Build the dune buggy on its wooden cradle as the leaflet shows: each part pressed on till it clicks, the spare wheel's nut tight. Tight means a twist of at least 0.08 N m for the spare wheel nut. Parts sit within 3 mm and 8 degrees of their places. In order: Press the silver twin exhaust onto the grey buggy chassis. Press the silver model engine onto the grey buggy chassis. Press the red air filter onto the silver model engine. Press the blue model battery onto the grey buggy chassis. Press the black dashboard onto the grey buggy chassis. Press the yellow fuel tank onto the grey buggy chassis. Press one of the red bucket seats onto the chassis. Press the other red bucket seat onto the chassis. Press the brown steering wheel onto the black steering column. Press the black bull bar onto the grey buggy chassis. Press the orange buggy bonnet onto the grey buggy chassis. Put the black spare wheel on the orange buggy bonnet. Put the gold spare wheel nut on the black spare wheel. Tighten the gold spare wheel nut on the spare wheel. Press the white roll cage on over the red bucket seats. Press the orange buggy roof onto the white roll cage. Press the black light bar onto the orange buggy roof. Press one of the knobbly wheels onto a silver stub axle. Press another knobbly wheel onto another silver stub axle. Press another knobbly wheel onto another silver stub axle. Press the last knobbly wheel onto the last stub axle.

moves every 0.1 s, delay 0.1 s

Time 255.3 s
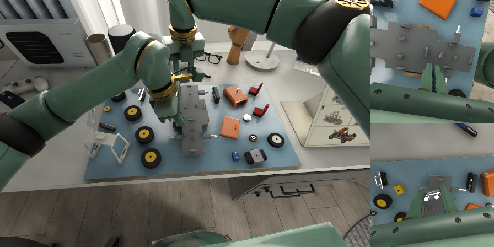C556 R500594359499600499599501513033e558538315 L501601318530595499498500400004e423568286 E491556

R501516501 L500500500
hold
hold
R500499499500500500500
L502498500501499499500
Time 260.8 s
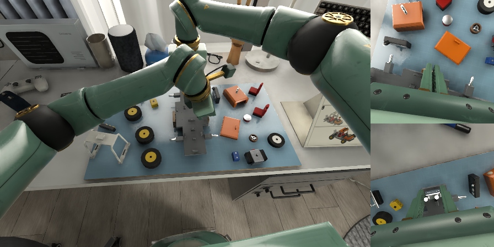C555 R500600360500600499600500507033e557540315 L520603329539590520513516402004e434566289 E491556

L494499498
L495500499
L496500499
hold
L499498499
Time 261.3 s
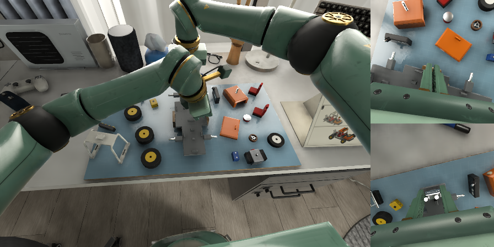C555 R500600360500600499600500507033e557540315 L518603329539590520513517402004e432567289 E491556

L499490495499501501500
L494482489497503502500
L474484480492507505500
L456493474488510507500
L459506478489509506500
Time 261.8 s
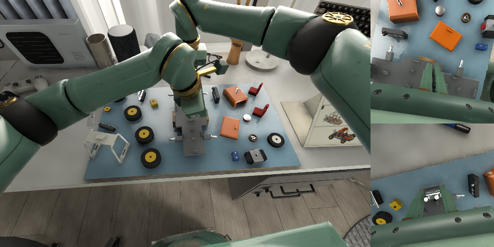C555 R500600360500600499600500507033e557540315 L508597322534594508504507400004e424561289 E491556

L475514486493505504500
L489512493e495507496
L496504498498501501500
R500499499
hold
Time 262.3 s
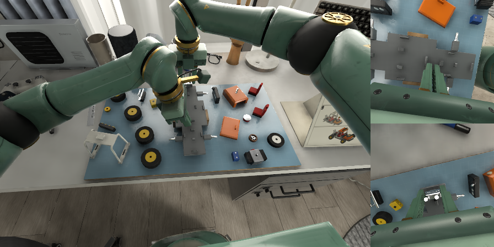C555 R500600360500600499600500507033e557540315 L502601318531595500499500400004e420562288 E491556

hold
hold
R500499499
R500498499
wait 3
R500501499 L500501498
R500502499 L501503497
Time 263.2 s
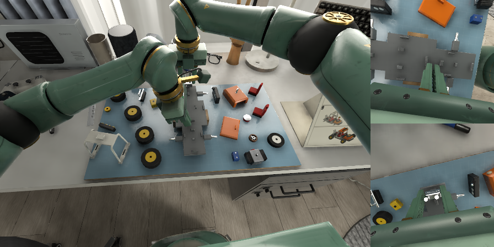C555 R500600360500600499600500507033e557540315 L502601318531595500499500400004e420562288 E491556

R500503499 L501504497
R500504499 L500504498
R500504499 L500504499
R500505499
R500507499 L500502500
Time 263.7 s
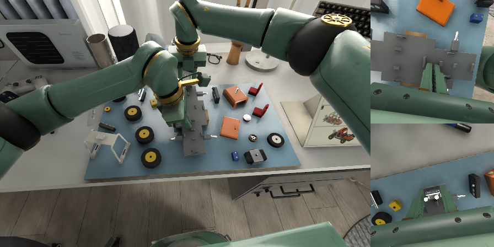C555 R500601360500600500600500507033e557541315 L502603318531595500499501400004e420563288 E491556

R500509499500499500500
R500500500500500500500 L500500500
hold
hold
hold
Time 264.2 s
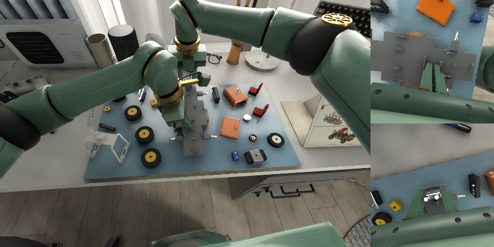C555 R500600360500600500600500507033e558541315 L502603318531595500499500400004e420563287 E491556

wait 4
L500500500
R501501499
R501502499
R500504499
R500506499
R500507499
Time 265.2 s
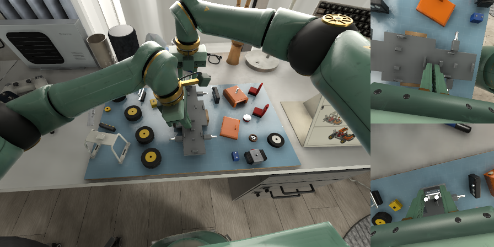C555 R500601360500600500600500507033e558541315 L502603318531595500499501400004e420563288 E491556

R500508499
R500509499
R500510499
R500500500500500500500 L500501501
hold
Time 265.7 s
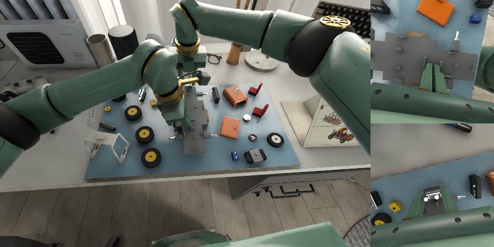C555 R500602360500600500600500507033e557541316 L502602318531595500499501400003e420563288 E491556

L500500500
L500499499
hold
hold
R501499499 L500501499
R501498499 L500502499
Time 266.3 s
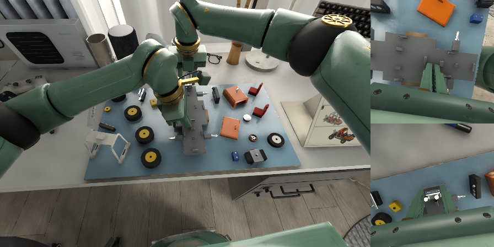C555 R500601360500600500600500507033e558541315 L502602318531595500499500400004e420563288 E491556

R501498500500499500500 L500503499501500500500
L500503499
hold
R500499500
hold
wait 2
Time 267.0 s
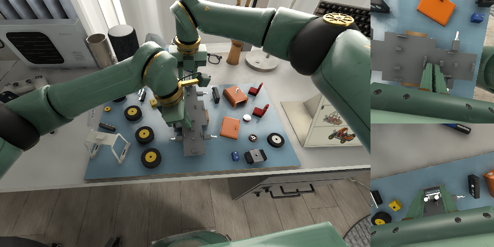C555 R501600360500600500600500508033e558540315 L502603318531595501499501400004e420563287 E491556

hold
R500500500
R500502500
R500503500
R500504499
R500505499
R500504499
R500504499
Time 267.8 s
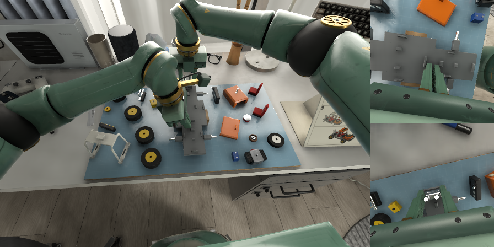C555 R501602360499600501600501508033e558541315 L502603318531595501499501400003e420563287 E491556

R500504499
hold
hold
R500500500
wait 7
R500500500500500500519
hold
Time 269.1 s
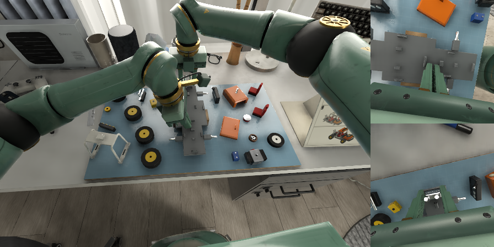C555 R501602360499600500600501508034e557541315 L502603318531595501499501400003e420563287 E491556

hold
hold
R500497499 L498501500
R500488499 L490495502500500502500
R502479496 L478488504500500504536
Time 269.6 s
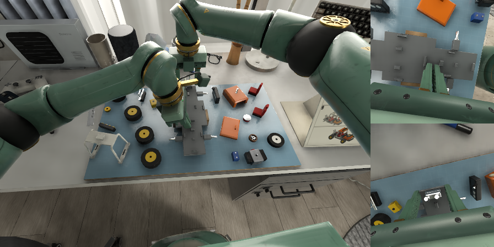C556 R501600360499600500600501508052e558540315 L500603318530595501499501400004e418562287 E491556

R510472484498499499500 L461483508500500507500
R520472471496499499516 L447483511500500509500
R530487459493498499500 L440484513500500511500
R536503450492498500500 L437485513500500511500
R538510447491497499500 L436485514500500511500e472475489
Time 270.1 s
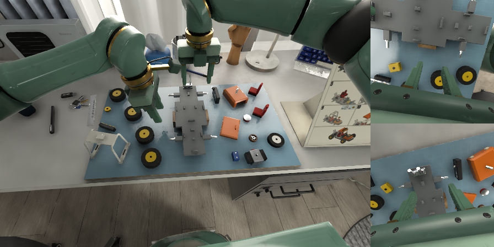C555 R512592345501600493599500510068e576535314 L474594324516599501499501400040e404549284 E491556

R538510447491497499500 L438486513500500511500e475477488
R537511447491497499500 L445487511500500510500e481478490
R538511446491498499500 L456489509500500508500e486482492
R538511447491498499500 L475494505500500505500
R538511447491497499500
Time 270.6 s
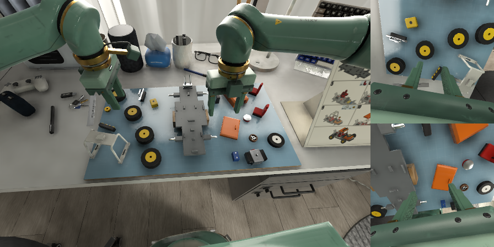C555 R532597318503598480599500515068e599539305 L449588329502600501499501400040e395540279 E491556

R538510447491497498500
R537510448491497498500
R532509455492498499500
R525507464494499499500
R514504479496499499500
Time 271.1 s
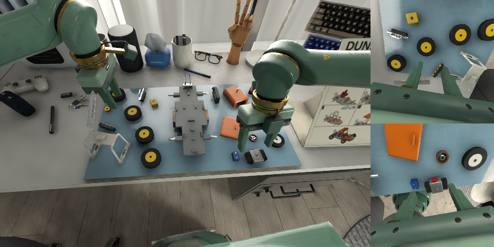C555 R549602294506595468598501519068e616542292 L449588329501600501499501400040e395540279 E491556

R505501492
hold
hold
hold
R500501500
R499510500
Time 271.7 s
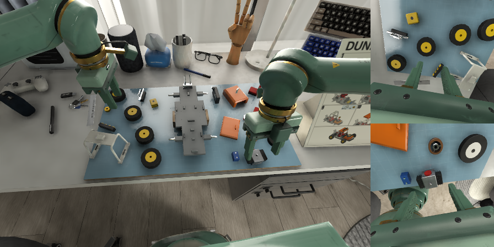C555 R551603292507594466598500520068e617543291 L449588329501600501499501400040e395540279 E491556

R499519501500501500500
R499521501
R500517500
R500509499501500500500 L500499499
R500502499501500500480
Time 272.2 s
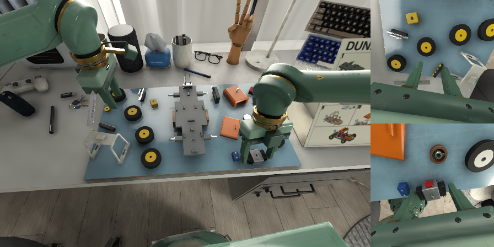C555 R550611292506594466598500519068e616546292 L449588329501600501499501400040e395540279 E491556

hold
hold
hold
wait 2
R499497501500500500490 L503500499500499499467
R494484506 L517504496500495495500
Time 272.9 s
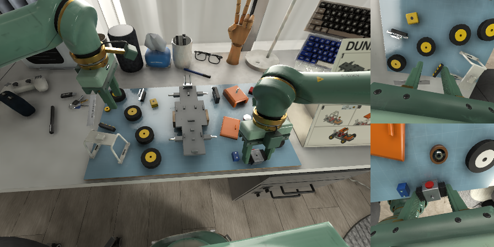C555 R550611292506594467598500519055e616546292 L449588328501600501499501400039e395540279 E491556

R488470513500501500500 L533508492500491490500
R477468526500502500500 L547511489501487486500
R466476538500502500500 L554512487502485483500
R460484546500502500500 L558513487503484482500
R459489547500503500500 L557513488504484482500e516545497
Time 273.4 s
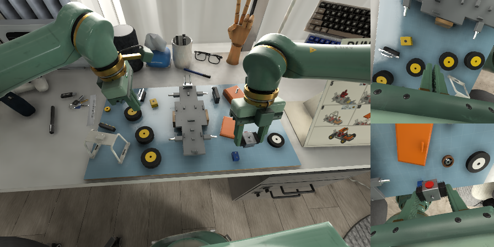C555 R541600303506594466599500517055e607542300 L467593325519598504517501401004e398551281 E491556

R459492547500503500500 L557512488505484482500
R459494548501503500500 L556512488506484482500
R459495548501503500500 L549510490506486485500
R458495548501503501500 L539507492506489488500
R459498547502503501500 L522504495504493493500
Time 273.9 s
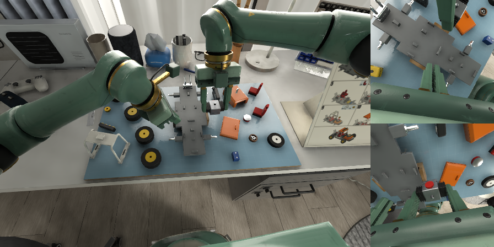C555 R517595330504593464599500511055e574538314 L497600319545586523545500411004e410574278 E491556

R462502544502503500500 L508501498
R472509534
R483514521
R493511510
R498505504501501500500
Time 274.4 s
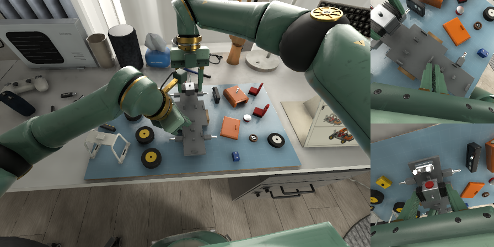C555 R501598347502594465600501508055e550539314 L501601319547584527549501413004e411576278 E491556

hold
hold
hold
hold
L500501499
R501500499 L500504500
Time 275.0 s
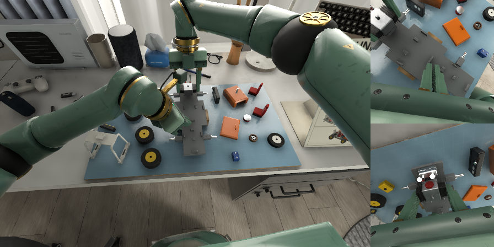C555 R501599348502594466600501507055e549540314 L501601319547584527549501413004e411576278 E491556

R501501499 L500505500
R501502499 L500505500
R501502499 L500504500
R500502499
R500503500
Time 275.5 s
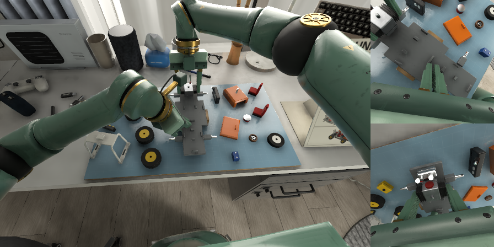C555 R502600348502594466600501507055e550540315 L501603319547584528549501413004e411577277 E491556

R500503500
R500503500
R500503500
R500503500
R500503500
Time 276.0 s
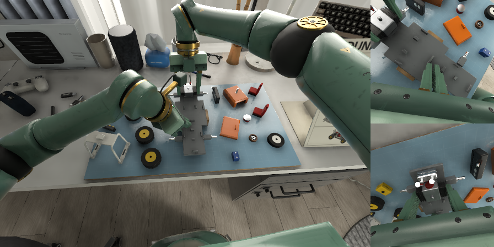C555 R501602348502594466600501507055e549541314 L501603319547584528549501413004e411577277 E491556

hold
R500503500
hold
hold
R500500500
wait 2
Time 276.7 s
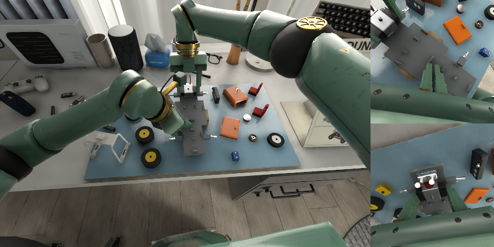C555 R501602348502594466600501507055e549541314 L501603319547584528549501413004e411577277 E491556

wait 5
R500500500500500500519
hold
hold
hold
R500499500
R500490500
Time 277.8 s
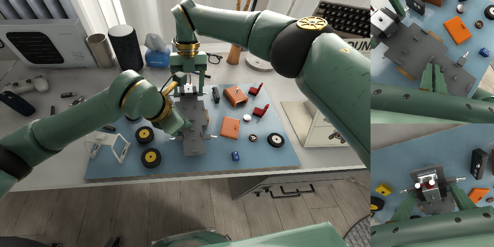C555 R501602348502594466600501507074e549541314 L501603319547584528549501413004e411577277 E491556

R501478499
R513470494503504500500
R529469488506509500500
R546482483509513500500
R556501480510516500463
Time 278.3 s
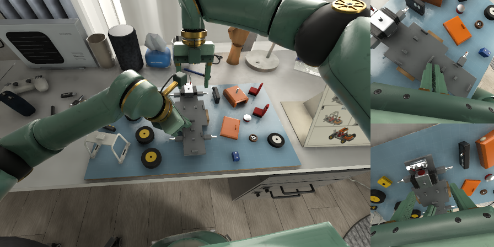C555 R509590345500596472600500499074e571534315 L501603319548584527549501413004e411577277 E491556

R560513477511518499500
R561516477511519498500
R560518477511518497500
R560522477510518496500
R548528482508514496500
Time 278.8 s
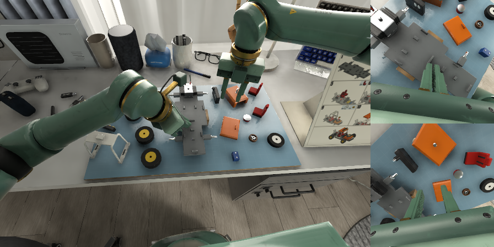C555 R537596335496600491596501471037e602539303 L501603319547584527549501413004e411577277 E491556

R531534488505509497500
R515527494
R505511498
R501501499500501500500
hold
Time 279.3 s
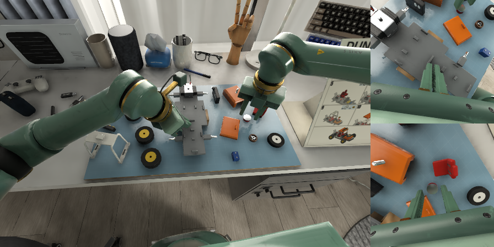C555 R552609330499600500590501457037e615544293 L501603319547584528549501413004e411577277 E491556

R500500500
hold
hold
hold
R500500501
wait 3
